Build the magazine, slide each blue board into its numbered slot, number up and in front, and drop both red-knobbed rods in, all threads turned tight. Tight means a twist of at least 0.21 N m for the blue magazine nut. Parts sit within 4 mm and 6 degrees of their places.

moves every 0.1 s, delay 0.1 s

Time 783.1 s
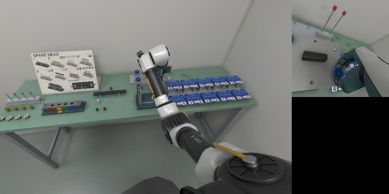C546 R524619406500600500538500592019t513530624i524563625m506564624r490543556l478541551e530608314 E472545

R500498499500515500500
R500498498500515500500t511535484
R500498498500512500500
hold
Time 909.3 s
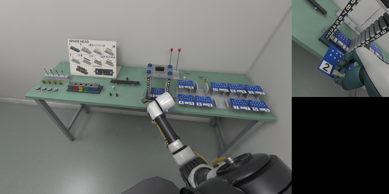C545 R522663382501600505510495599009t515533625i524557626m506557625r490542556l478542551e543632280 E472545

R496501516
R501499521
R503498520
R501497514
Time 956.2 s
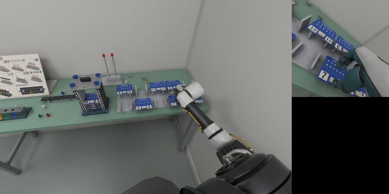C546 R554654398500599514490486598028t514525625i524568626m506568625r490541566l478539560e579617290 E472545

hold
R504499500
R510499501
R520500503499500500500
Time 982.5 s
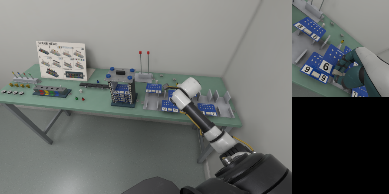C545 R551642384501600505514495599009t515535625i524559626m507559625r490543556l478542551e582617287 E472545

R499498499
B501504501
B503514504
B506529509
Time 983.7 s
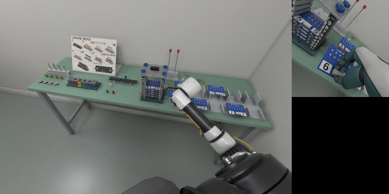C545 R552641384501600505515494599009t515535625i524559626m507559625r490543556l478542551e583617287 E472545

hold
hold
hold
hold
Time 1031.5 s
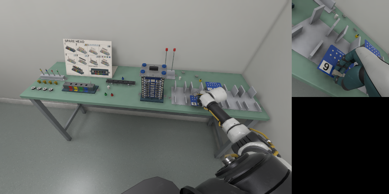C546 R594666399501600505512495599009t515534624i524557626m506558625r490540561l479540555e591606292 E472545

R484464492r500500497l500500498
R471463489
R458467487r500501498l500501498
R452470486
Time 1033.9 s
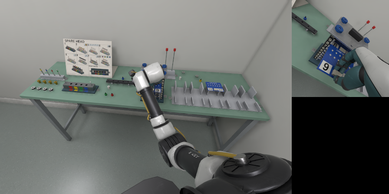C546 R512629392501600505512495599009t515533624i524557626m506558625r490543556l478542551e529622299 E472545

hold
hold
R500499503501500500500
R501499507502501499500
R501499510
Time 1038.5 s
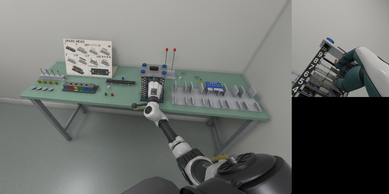C545 R514637411510544589505410544020t515529624i524564626m506564625r490540566l478539559e546629288 E472545

R500498501
R499498501
R500498502
hold
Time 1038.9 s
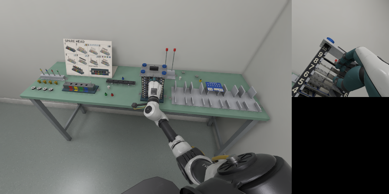C545 R514637411510544589505410543019t515529624i524564626m506563625r490540566l478539559e546629288 E472545

R500498501
Rm500502501
hold
Rm500503501
hold
R500498501
R500498502
hold
R500497503m500503500
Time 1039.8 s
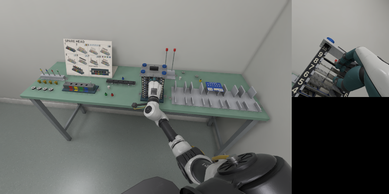C545 R514637412510543590505410543019t515529624i524564626m506563625r490540566l478539559e546628289 E472545

hold
R500497503m500504501
hold
Rm500505501
Rm499505501
hold
R500497504m500506501
R501497505
Rm500507501
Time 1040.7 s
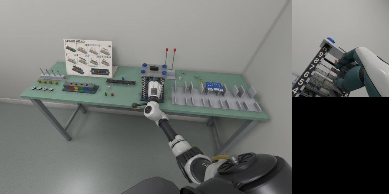C545 R514637412510543590505410542019t515529624i524564626m506563625r490540566l478539559e546628290 E472545

hold
Rm500508502
hold
Rm500508502
hold
R501497506m500508502
R501497507m500508501
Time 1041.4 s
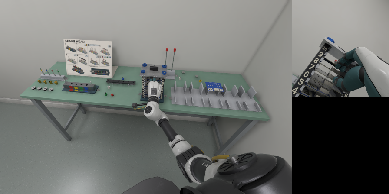C545 R514637412510542590505409542019t515529624i524564626m506563625r490540566l478539559e546628290 E472545

Rm500508501
R501496507498500500500m500508501
hold
Rm500509502
R500496506t500496500i500504500m500513501
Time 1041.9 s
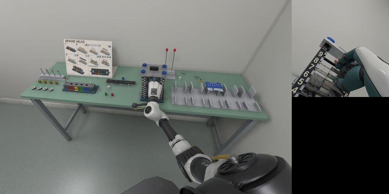C545 R514637413510542590504409542019t515529624i524564626m506563625r490540566l478539559e546628290 E472545

R500496500m500514501
R499496493497500501500m500515501
R497494480496500501500m500514501
R495493469496500501500
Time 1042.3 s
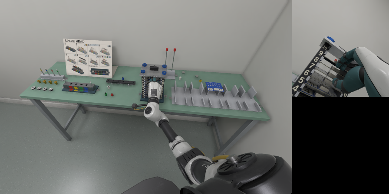C546 R514637408510544589505410544031t515526624i524568626m506575626r490540566l478539559e546630285 E472545

R497496467495499500500m500503500
R502499474493498500500m500493500
R513501483488498500500m500490500
R523503490484497500500
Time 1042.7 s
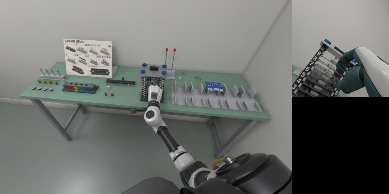C545 R515637399508553584504415553030t515525624i524568626m506573626r490540566l478539559e549633276 E472545

R532504497483497500500
R538506502483497499500
R542507507483497499500
R546508510483496500500
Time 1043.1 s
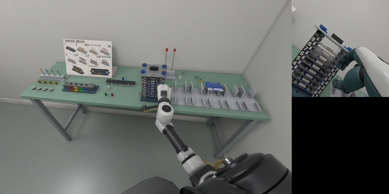C545 R529640399505571570501430571028t515525624i524568626m506569626r490540566l478539559e559632275 E472545

R550507513483496500500
R552507516483496499500
R552507517483497499500
R548506517484497500500
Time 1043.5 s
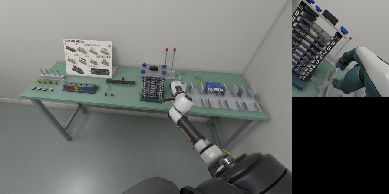C545 R550644404502585552496448585028t515525624i524568626m506569626r490540566l478539559e576623283 E472545

R540504514487497500500
R528502510491498500500
R517500506495499500500
R507499502
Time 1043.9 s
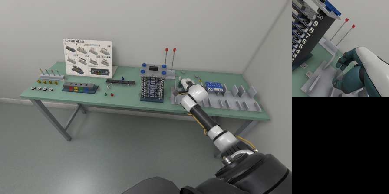C546 R562646408500592540493460592028t515525624i524568626m506569626r490540566l478539559e583615289 E472545

R502498500499500500500
R499498499
R499498499
hold
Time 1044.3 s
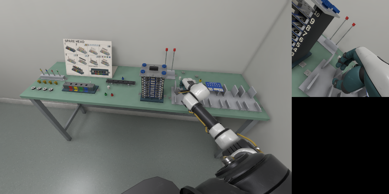C546 R563646409500592539493461592028t515525624i524568626m506569626r490540566l478539559e584614289 E472545

B503499497
B511497489
B522494480
B531491471
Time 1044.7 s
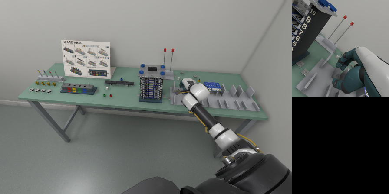C545 R563646410500592539493461592028t515525624i524568626m506569626r490540566l478539559e583614292 E472545

B538489465
B543487460
B545486458
B544486457
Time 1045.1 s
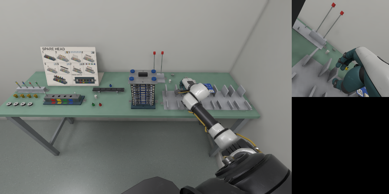C546 R563647409500592539493461592028t515525624i524568626m506569626r490540566l478539559e584614289 E472545

B542488459
B536490466
B529492473
B519494482
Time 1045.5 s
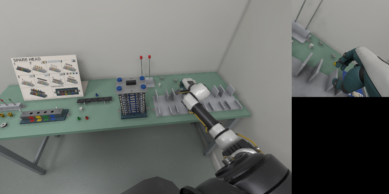C546 R563647408500592539493461592028t515525624i524568626m506569626r490540566l478539559e584614288 E472545

B509497491
hold
hold
hold
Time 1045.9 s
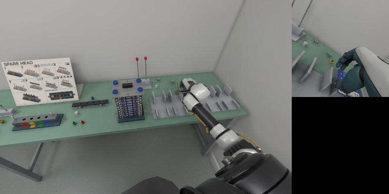C546 R563646408500592539493461592028t515525624i524568626m506569626r490540566l478539559e584614289 E472545

hold
hold
hold
hold
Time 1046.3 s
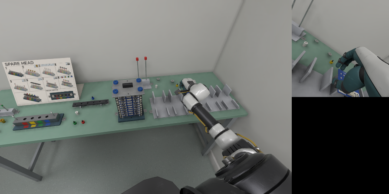C546 R563647409500592539493461592028t515525624i524568626m506569626r490540566l478539559e584614289 E472545

hold
hold
R503498500498500500500
R508498503496500500500
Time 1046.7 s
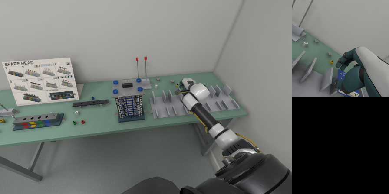C545 R563647409500592538493462592028t515525624i524568626m506569626r490540566l478539559e584614290 E472545

R518498506493499500500
R527498508490499500500
R537499509487498499500
R541500509485496499500
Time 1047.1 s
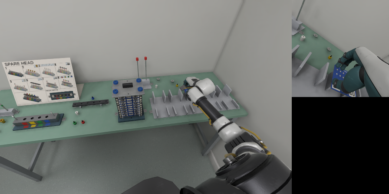C546 R574647412500597526492474596028t515525624i524568626m506569626r490540566l478539559e586608296 E472545

R539504507486496500500
R531507504487496500500
R519508501491497500500
R509506499494497500500
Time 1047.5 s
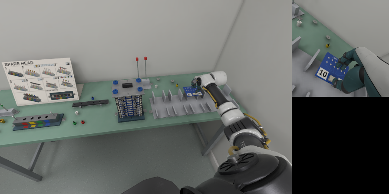C546 R587650413498600508486492599028t515525624i524568626m506569626r490540566l478539559e584601305 E472545

R503503498
R501499498499500499500
hold
hold
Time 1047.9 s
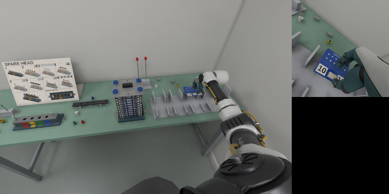C546 R588651413499600506485494599028t515525624i524568626m506569626r490540566l478539559e582600307 E472545

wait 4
R499497498
hold
hold
R499498499
hold
R499500499
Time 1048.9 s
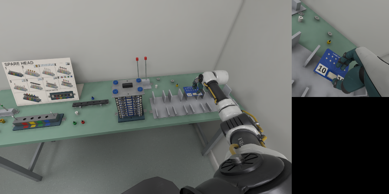C546 R588651413499600506485494599028t515525624i524568626m506569626r490540566l478539559e582600307 E472545

R499503498
R499508498
R499513498
R499515498
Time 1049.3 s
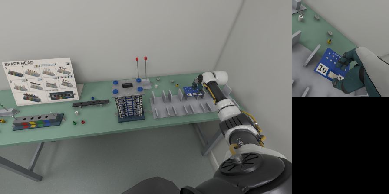C546 R588654413499600506485494599028t515525624i524568626m506569626r490540566l478539559e581601307 E472545

R498512498
R499506499
R499501499
hold
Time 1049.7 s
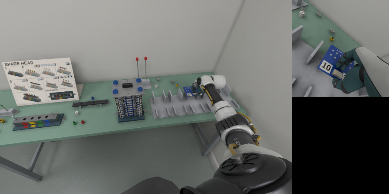C546 R588659413499600506485494599028t515525624i524568626m506569626r490540566l478539559e579602308 E472545

hold
hold
Rm500500499
R499499498
Rm500499500
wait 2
Rt500505500i500494500m500495500
hold
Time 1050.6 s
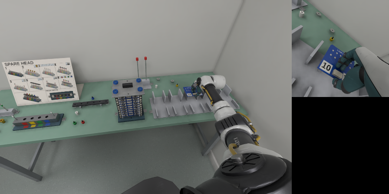C546 R588659413499600506485494599026t515526624i524568626m506567625r490540566l478539559e579602308 E472545

Ri500494500m500495500
R500500497t500504500i500493500m500495500
Rt500504500i500493500m500495500
Rt500504500i500493499m500495500
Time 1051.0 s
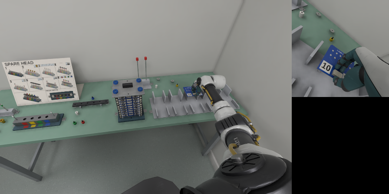C546 R588659413499600506485494599014t516531624i524561626m506560625r490540566l478539559e579602308 E472545

Rt499505500i500492499m500495500
Rt500501499i500497499m500499499
R499500498t500507498i499496499m500498499
Rt501513496i498494498m500496498r500500497l501500497
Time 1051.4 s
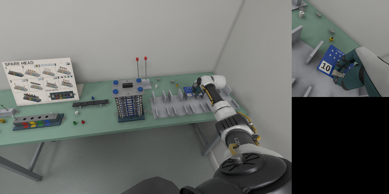C546 R588659413499600506485494599011t515532625i524558626m506559625r490540566l478539559e579602308 E472545

Rt501516495i498492497m499494497
hold
R499497498i498491497m499493497r500500497l501501497
R499491498t502515495
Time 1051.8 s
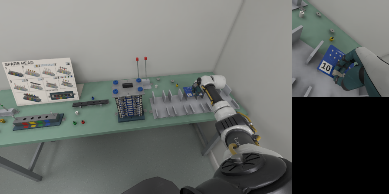C546 R588659413499600506485494599009t515533624i524557626m506558625r491540562l479539556e579602308 E472545

R499482496r500500497
R497471494r500500497l500500498
R491467487
R481469478
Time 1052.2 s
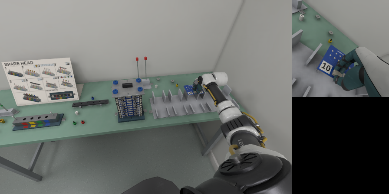C546 R586650411499600506485494599009t515534624i524557626m506558625r491540559l479540553e585601304 E472545

R472473470r499501498l500501498
R465474465499501500500
R460475463
R458479462500502500500
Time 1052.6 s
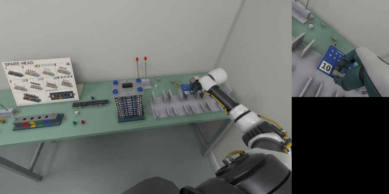C546 R574640399500600505486495599009t515534624i524557626m506558625r490541557l479541551e599595294 E472545

R457483461500502501500r500502499l500501499
R457488460499502501500
R458490460499502501500
R460492458
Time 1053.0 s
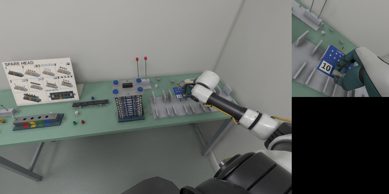C546 R557635383499600505489495599009t515534624i524557626m506558625r490542556l478542551e606589289 E472545

R463491457500502500500
R463489455500502500500
R466488458
R469487461499501500500
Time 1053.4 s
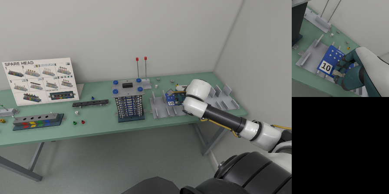C545 R543632366499600506492494599009t515534624i524557626m506558625r490542556l478542551e605596283 E472545

R475489469499501500500
R482492479
R489496489
hold
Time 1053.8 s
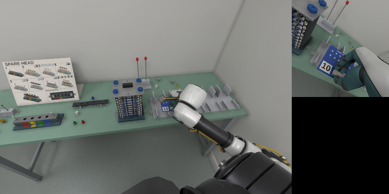C545 R537628356499600506493494600009t515534624i524557626m506558625r490542556l478542551e594612278 E472545

R498499499
hold
hold
hold
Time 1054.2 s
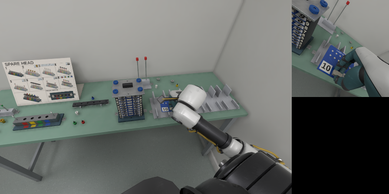C545 R537628356499600505493495600009t515534624i524557626m506558625r490542556l478542551e594612278 E472545

hold
R496499501
R496500502
R496500502
hold
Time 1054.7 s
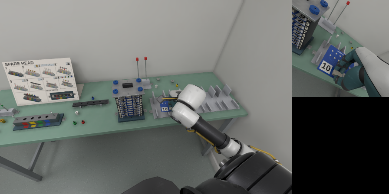C545 R536629356499600505493495600009t515534624i524557626m506558625r490542556l478542551e591614278 E472545

hold
hold
B500505502
B500517507
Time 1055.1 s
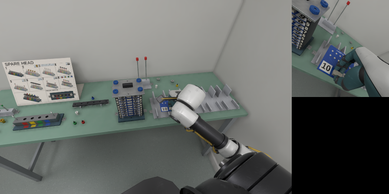C545 R536629356499600505493495600009t515534624i524557626m506558625r490542556l478542551e590614278 E472545

B500533514
B500546520
B500553523
B500552522
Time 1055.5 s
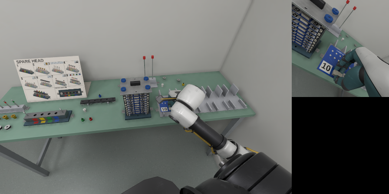C546 R535628355499600505493495600009t515534624i524557626m506558625r490542556l478542551e584616276 E472545

B500545519
B499531513
R505501502 B499513506
hold
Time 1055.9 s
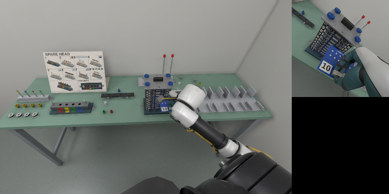C545 R538628357500600505493495600009t515534624i524557626m506558625r490542556l478542551e595614279 E472545

hold
hold
hold
hold
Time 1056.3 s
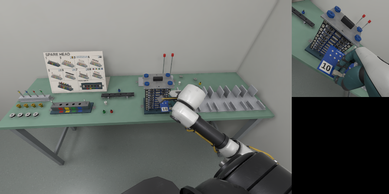C546 R536629356499600505493495600009t515534624i524557626m506558625r490542556l478542551e589615277 E472545

hold
hold
hold
hold
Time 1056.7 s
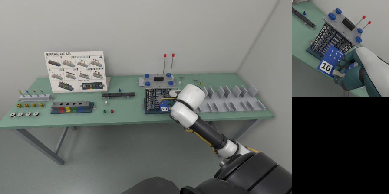C545 R536629356499600505493495600009t515534624i524557626m506558625r490542556l478542551e591615278 E472545

hold
R493496499
R487494498
R478491498
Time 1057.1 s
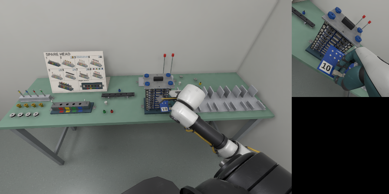C545 R535628356499600505493495600009t515534624i524557626m506558625r490542556l478542551e585619278 E472545

R472490498
R472490501500501499500
R477492506500502499500
R486495513
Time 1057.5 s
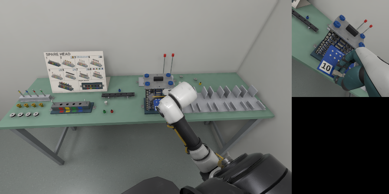C545 R526625356500600505494495600009t515534624i524557626m506558625r490542556l478542551e555631279 E472545

R494497520
R498498521
R499498517
R498498510
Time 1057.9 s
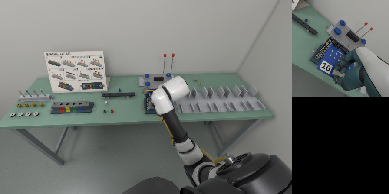C545 R523624364500600505494495600009t515534624i524557626m506558625r490542556l478542551e552630284 E472545

hold
hold
hold
hold
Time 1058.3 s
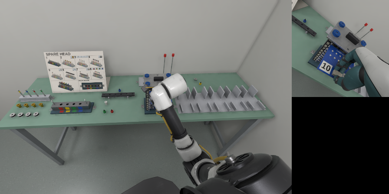C545 R523624365500600505494495600009t515534624i524557626m506558625r490542556l478542551e551630285 E472545

hold
hold
R500498499
R500498498
